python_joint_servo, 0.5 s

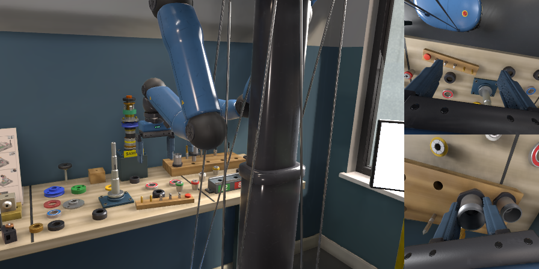R joints -14 23 70 0 -92 -7, 559 -92 122, 0 0 -100, -37 93 0, 40. L joints 4 -37 146 0 -109 -4, 203 225 222, 0 0 -100, 0 100 0, 94. Torso joints 845. Base. Camera -770 557 548, 86 -45 -24, -46 -89 2
right.servo_j([-0.252, 0.397, 1.216, 0.000, -1.609, -0.130])
right.gripper.move(0.040)
left.servo_j([0.076, -0.650, 2.550, 0.000, -1.900, -0.076])
left.gripper.move(0.094)
torso.move(0.845)
base.move(0.000, 0.000, 0.000)

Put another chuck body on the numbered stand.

right.servo_j([-0.230, 0.128, 1.651, 0.001, -1.775, 0.044])
right.gripper.move(0.000)
left.servo_j([0.078, -0.652, 2.550, 0.000, -1.898, -0.078])
